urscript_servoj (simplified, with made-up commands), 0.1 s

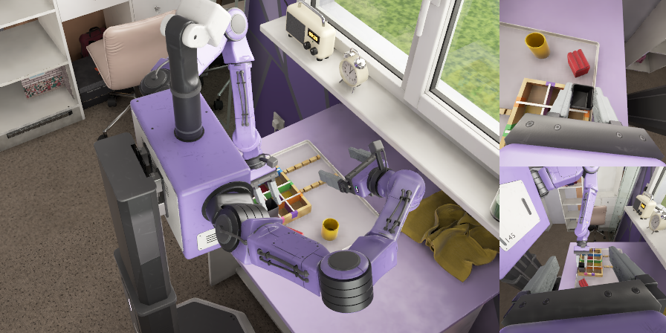R joints 155 66 23 120 20 -72 98, 382 -139 1185, -20 91 -37, 96 26 11, 94. L joints 108 31 21 128 -53 16 117, 312 68 845, 7 -65 -75, -100 -10 -1, 40. Torso joints 818. Base. Camera -276 -964 2276, 31 61 -73, 90 -44 1
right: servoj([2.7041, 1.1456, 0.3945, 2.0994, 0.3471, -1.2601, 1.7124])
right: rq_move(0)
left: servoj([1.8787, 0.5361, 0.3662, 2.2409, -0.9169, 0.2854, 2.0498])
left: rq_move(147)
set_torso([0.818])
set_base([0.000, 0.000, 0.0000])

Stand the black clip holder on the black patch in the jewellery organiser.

left: servoj([1.8605, 0.5547, 0.3701, 2.2249, -0.9321, 0.2713, 2.0507])
left: rq_move(174)
set_base([0.000, 0.000, -0.0002])
